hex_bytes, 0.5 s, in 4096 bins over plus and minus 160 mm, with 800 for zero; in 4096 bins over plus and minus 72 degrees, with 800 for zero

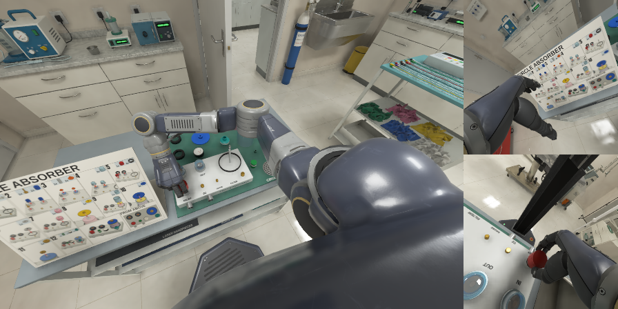R -181 515 238, 0 100 0, 40 0 -92, 36, tips 15 22 124, 24 72 126, 6 72 125, -11 43 56, -22 42 51. L -463 320 -12, 0 100 0, 50 0 -86, 96, tips 15 12 123, 21 -106 124, 4 -106 125, -13 -107 122, -28 -104 102. Base. Head -30 54. Camera 629, 0 81 59, 100 0 0

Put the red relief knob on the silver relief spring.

8068028F2800800800C8D800800800800800800800800800800800800800800800800800800800800800000800800800800800800800800800800800800800800800800800800800800
